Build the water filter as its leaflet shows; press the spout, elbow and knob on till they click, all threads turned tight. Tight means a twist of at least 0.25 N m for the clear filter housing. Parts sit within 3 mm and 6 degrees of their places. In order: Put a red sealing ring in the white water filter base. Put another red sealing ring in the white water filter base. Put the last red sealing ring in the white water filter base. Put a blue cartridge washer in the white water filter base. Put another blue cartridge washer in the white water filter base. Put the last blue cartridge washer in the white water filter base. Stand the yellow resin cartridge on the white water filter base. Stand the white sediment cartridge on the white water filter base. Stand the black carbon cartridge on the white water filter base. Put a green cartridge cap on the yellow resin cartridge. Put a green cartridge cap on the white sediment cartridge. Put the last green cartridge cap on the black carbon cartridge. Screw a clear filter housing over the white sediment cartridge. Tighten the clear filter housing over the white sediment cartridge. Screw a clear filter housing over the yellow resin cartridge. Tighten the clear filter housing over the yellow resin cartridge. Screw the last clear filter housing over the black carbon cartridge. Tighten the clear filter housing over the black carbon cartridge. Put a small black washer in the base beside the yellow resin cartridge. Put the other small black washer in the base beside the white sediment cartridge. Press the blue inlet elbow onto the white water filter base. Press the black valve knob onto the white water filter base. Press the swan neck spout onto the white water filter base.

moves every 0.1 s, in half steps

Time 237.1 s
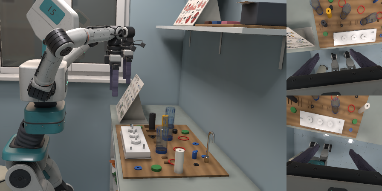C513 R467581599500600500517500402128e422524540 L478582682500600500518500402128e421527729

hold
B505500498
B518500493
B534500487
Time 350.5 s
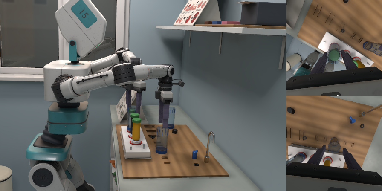C513 R527623616500600500517500402072e481553557 L489621660501600500568500426057e471552733

L500502496500606502500e506518502
L498502498500604502500
L498502498500604502500
L498502498500606502500
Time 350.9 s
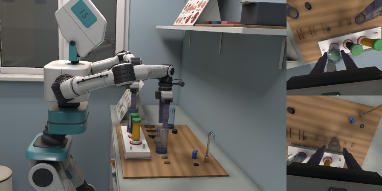C513 R527623616500600500517500402072e481553557 L489621660500600500504500400057e472556733

L498502498500606500500
L500502498500604500500e504514500
L500502498500598500500
L500502498500572500500
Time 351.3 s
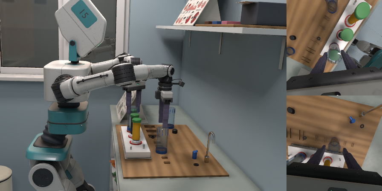C513 R527623616500600500517500402072e481553557 L489621660500600500425500434057e473560733

L500502498500540500500
L500502498500526500500
L500502498500524500500
L500502498500524500500
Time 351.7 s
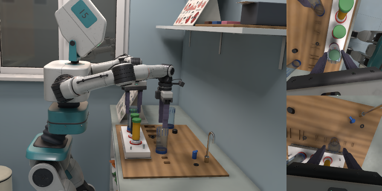C513 R527623616500600500517500402072e481553557 L489621660500600500411500455057e473561733

L500502498500524500500
L500502498500524500500
L498502498500524500500e514560488
L498502502500516500511e518606486
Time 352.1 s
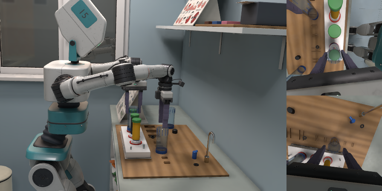C513 R527623616500600500517500402072e481553557 L489621660500600500404500473057e475567733

Le512578486
L500502502
hold
hold
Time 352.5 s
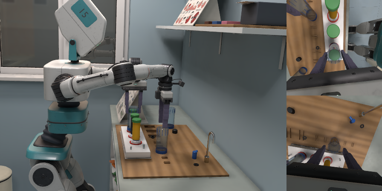C513 R527623616500600500517500402072e481553557 L489621660500600500403500476057e476577730

hold
hold
hold
L500500498500486500500e498482504
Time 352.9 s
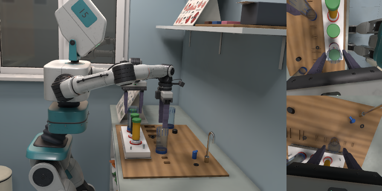C513 R527623616500600500517500402072e481553557 L489621660500600500403500475068e476577731

L500500496500446500500e494444508
L500498498500410500500e492446512
L500498500500398500500
L500500500500396500500
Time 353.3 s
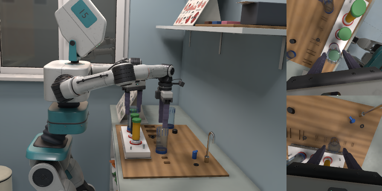C513 R527623616500600500517500402072e481553557 L489621660500600500432500426068e475568732

L500500500500396500500
L500500500500396500500
L500500500500396502500
L500500500500396502500e496484504
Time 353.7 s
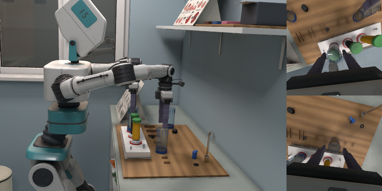C513 R527623616500600500517500402072e481553557 L489621660500600500506500400068e475566732

L500500500500396500500
L500500500500396498500
L500500500500396500500
L500498500500396500500
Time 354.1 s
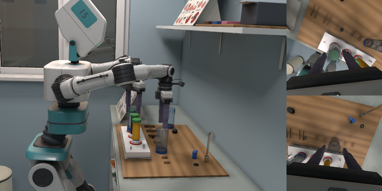C513 R527623616500600500517500402072e481553557 L489621660500600500576500435068e474563733

L500500500500396500500
L500502500500396500500e494480504
L500500500500396500500
L500500500500396500500
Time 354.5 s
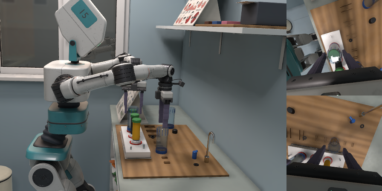C513 R527623616500600500517500402072e481553557 L489621660500600500600500510068e473559733

L500500500500396500500
L500500500500396500500
L500498500500396500500
L500500500500396500500
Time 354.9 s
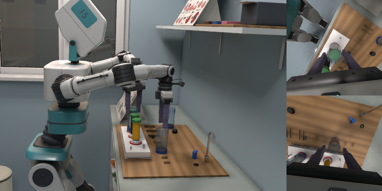C513 R527623616500600500517500402072e481553557 L489621660500600500562500579068e472556733

L500500500500396500500
L500500500500396500500e492474498
L500500500500396500500
L500500500500396500500
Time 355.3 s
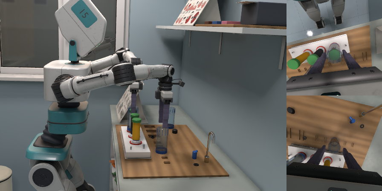C513 R527623616500600500517500402072e481553557 L489621660500600500486500599068e470551733

L500500500500396500500
L500500500500396500500
L500500500500396500500
L500500500500396500500
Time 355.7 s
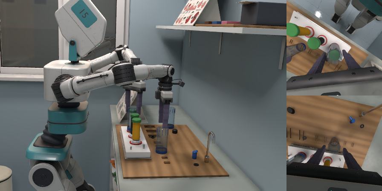C513 R527623616500600500517500402072e481553557 L489621660500600499419500559068e469546732

L500498500500398500500e488470490
L500500500500406502500
L500500498500424502500e488472488
L498502498502442502500e462424464
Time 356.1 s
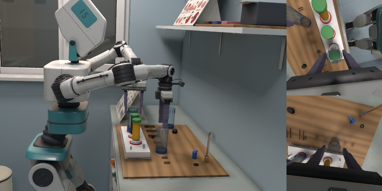C513 R527623616500600500517500402072e481553557 L489621660500600499400500493068e466540730

L496500500502450500500e432382430
L502496500500456498500e430398428
L504496502498476498500
Le490490490
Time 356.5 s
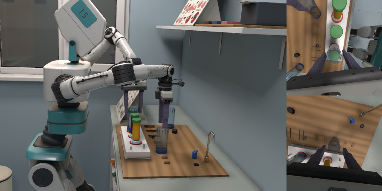C513 R527623616500600500517500402072e481553557 L489621660501600500407500463068e454521718

L500502502
L500500498500500500484
hold
hold
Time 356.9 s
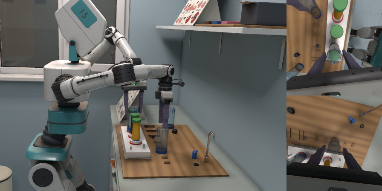C513 R527623616500600500517500402072e481553557 L489621660500600499407500463068e454521718

hold
hold
hold
hold
L500500502502502500494
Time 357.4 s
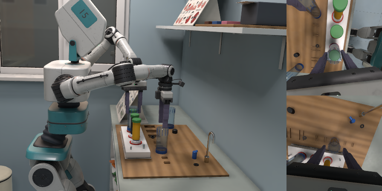C513 R527623616500600500517500402072e481553557 L489621660500600499407500463057e454521718

hold
hold
L500502500500544500500
L500502500502588500500
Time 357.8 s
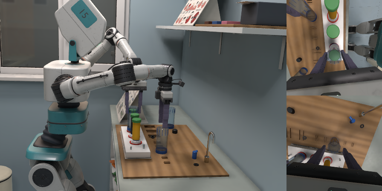C513 R527623616500600500517500402072e481553557 L489621660500600499401500486057e455522719

L500502502500602500500
L500502502500604500500
L500502502500606500500
L502502500500606500500
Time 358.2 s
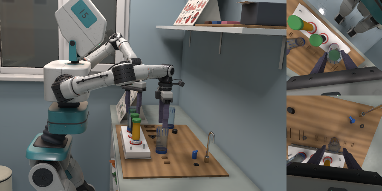C513 R527623616500600500517500402072e481553557 L489621660500600500416500553057e460529725

L502502500500604500500
L502502500500604500500e514526512
L502502500500604500500
L504502500500604500500
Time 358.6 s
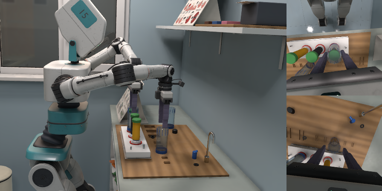C513 R527623616500600500517500402072e481553557 L489621660500600500490500599057e464536728

L504502498500604500500
L504502498500604498500
L504502498498604500500
L504502496498604500500e510522506
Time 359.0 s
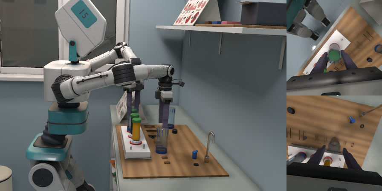C513 R527623616500600500517500402072e481553557 L489622660500600500564500577057e467543731

L502502496498604500500
L502502496498604500500
L502502496498604500500
L502502494498604500500
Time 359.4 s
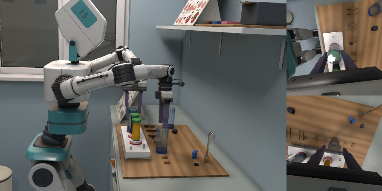C513 R527623616500600500517500402072e481553557 L489622661500600501600500507057e469548732

L500502494498604500500
L500502494498604500500e506516502
L500502494498604500500
L498502494498604502500
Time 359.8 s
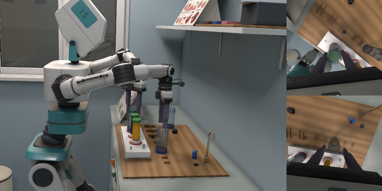C513 R527623616500600500517500402072e481553557 L490622660500600500575500434057e471552733

L498502494498606502500
L498502496498606502500
L498502496498604502500
L496502496500604502500e504514500
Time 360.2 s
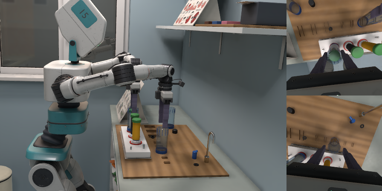C513 R527623616500600500517500402072e481553557 L490622660501600500504500400057e472558733

L496502496500604502500
L496502498500604502500
L496502498500606502500
L498502498500600502500
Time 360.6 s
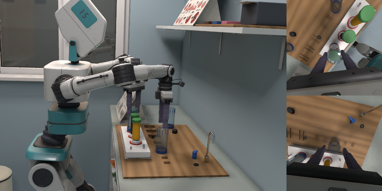C513 R527623616500600500517500402072e481553557 L490622660500600500431500428057e473561733

L498502500500572502500e502506498
L498502500500542502500
L498502500500530502500
L498502500500528500500
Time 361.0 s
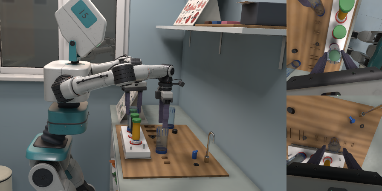C513 R527623616500600500517500402072e481553557 L489622660500600499411500455057e474563733

L498502500500528500500
L498502500500528502500
L496502500500526502500e514566488
L498502504500516502511e516598488
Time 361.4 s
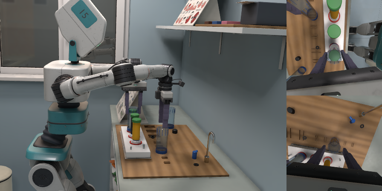C513 R527623616500600500517500402072e481553557 L489622660500600500404500473057e475569732

L498502504500506502500
hold
Le500512502
hold
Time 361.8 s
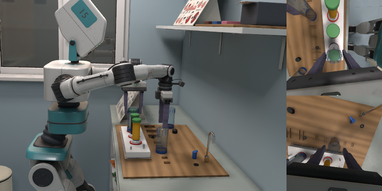C513 R527623616500600500517500402072e481553557 L489622660500600500403500476068e476576731

hold
L502498496500478500500e498470502
L502498496500436500500e494442506
L500498498500406500500e492450510
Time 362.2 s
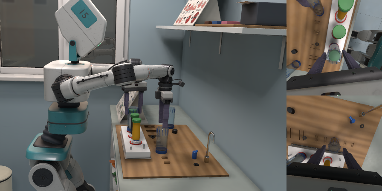C513 R527623616500600500517500402072e481553557 L489622660500600500416500446068e475571732

L500500500500398500500
L500500500500396500500
L500500500500396500500
L500500500500396500500
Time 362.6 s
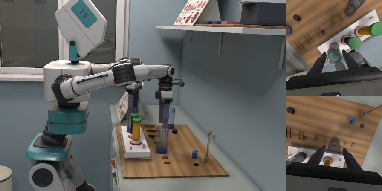C513 R527623616500600500517500402072e481553557 L489622660500600500480500402068e475566733

L500500500500396500500
L500500500500396500500
L500500502500396502500e496482502
L500500502500396502500
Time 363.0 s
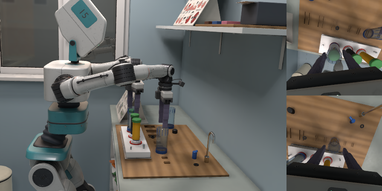C513 R527623616500600500517500402072e481553557 L489622660500600500557500418068e474563733

L500500500500396500500
L500500498500396500500
L500500500500396500500
L500500500500396500500
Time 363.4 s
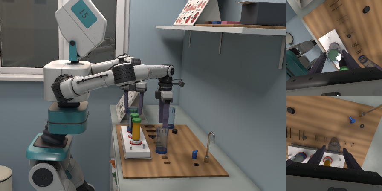C513 R527623616500600500517500402072e481553557 L489622660499600500599501484068e473561733

L500500500500396500500
L500500500500396500500e494478500
L500500500500396500500
L500500500500396500500
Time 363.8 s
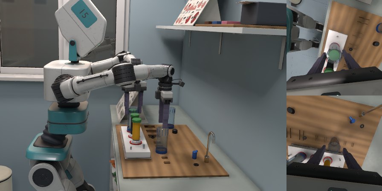C513 R527623616500600500517500402072e481553557 L489622660500600500580501560068e472556733

L500500500500396500500
L500500500500396500500
L500498500500396500500
L500500500502396500500e490470496
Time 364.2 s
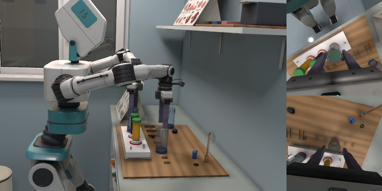C513 R527623616500600500517500402072e481553557 L489622660500600499522501597068e471553733

L500500500502396500500
L500500500500396500500
L500500500500396500500
L500500500500396500500
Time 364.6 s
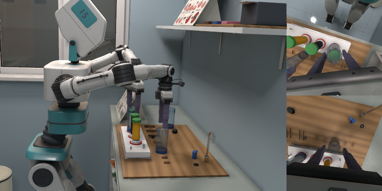C513 R527623616500600500517500402072e481553557 L489622660500600500437500578068e469547732

L500498500500396500500
L500500500500398500500
L500500500500398500500
L500500500500408500500
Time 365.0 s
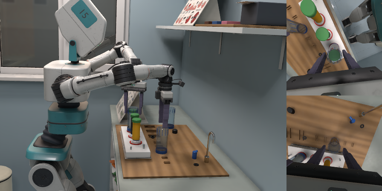C513 R527623616500600500517500402072e481553557 L489622660500600500401500511068e467542731

L500500500500430500500e486468486
L496500498500446502500e462424460
L496500498500450502500e434390428
L502498500500460500500e436410430
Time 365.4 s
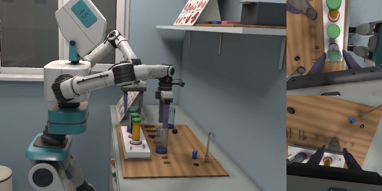C513 R527623616500600500517500402072e481553557 L489622660500600500405500468068e458526722

L504498502500480498500
hold
L500500500
L500498498500500500484
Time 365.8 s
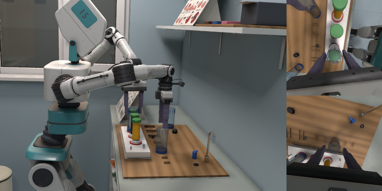C513 R527623616500600500517500402072e481553557 L489622660500600500407500463068e454521717

L500500500
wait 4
L500500500500500500494
hold
hold
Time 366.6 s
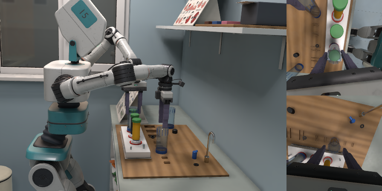C513 R527623616500600500517500402072e481553557 L489622660500600500407500463057e454521717

Le496494494
Le488486484
Le484482476
L500500500500520500500e490490488
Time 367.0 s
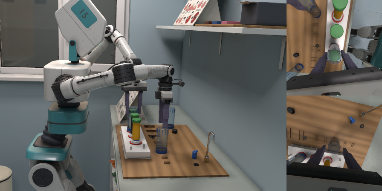C513 R527623616500600500517500402072e481553557 L489622660500600500407500463057e452519714

L500500500500562500500
L500500500500594500500
L500500500500604500500
L500500500500604500500
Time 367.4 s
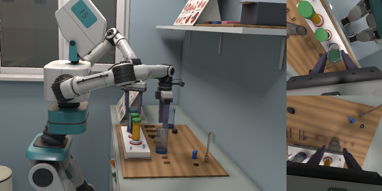C513 R527623616500600500517500402072e481553557 L489622660500600500406500534057e456523719

L500500500500604500500
L502500500500604500500
L502500500500602500500
L502500500500602500500e518528518
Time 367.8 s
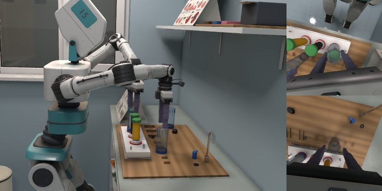C513 R527623616500600500517500402072e481553557 L489622660500600500458500591057e461530725

L502500498500604500500
L502500498500604500500
L502500498500604500500
L502500498500604500500e514528510
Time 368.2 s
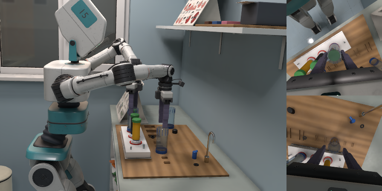C513 R527623616500600500517500402072e481553557 L489622660500600500527500596057e465537729

L502500498500604500500
L502500496500604500500
L502500496500604500500
L502500496500604500500e510522504
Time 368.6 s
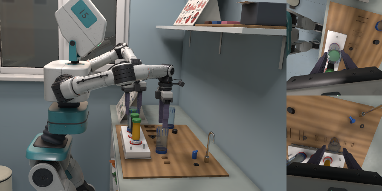C513 R527623616500600500517500402072e481553557 L489622660500600500592500538057e467544731

L502500496500604500500
L500500496500604500500
L500500496500604500500
L500500496500606500500e508518502
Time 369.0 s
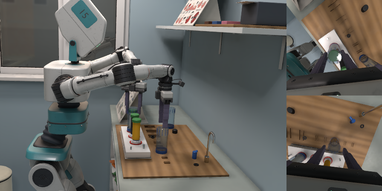C513 R527623616500600500517500402072e481553557 L489623660500600500592500460057e470549733

L500500496500606500500
L500500496500604500500
L498500496500604500500
L498500496500604500500e506516500
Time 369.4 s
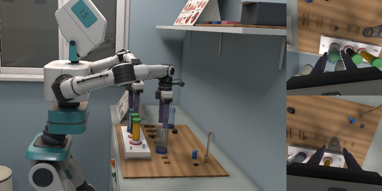C513 R527623616500600500517500402072e481553557 L490623660500600500544500410057e471554733

L498500496500604500500
L498500496500604500500
L498500498500604500500
L498500498500606500500e504514500
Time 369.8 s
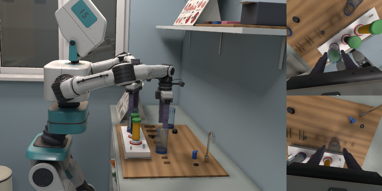C513 R527623616500600500517500402072e481553557 L490623660500600500457500410057e473558733

L498500498500606500500
L498500498500588500500
L498500498500556500500
L498500500500534500500
